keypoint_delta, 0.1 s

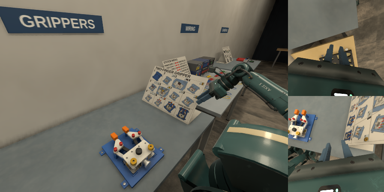R 286 305 527, -58 77 25, 40 1 91, 34. L -488 301 -85, 0 100 0, 22 0 -98, 19. Base. Head -44 28. Camera 501, 0 47 88, 100 0 0

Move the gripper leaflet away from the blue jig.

R555513520473468517490490504 L500500500500500501500500501 B500500500 E501500
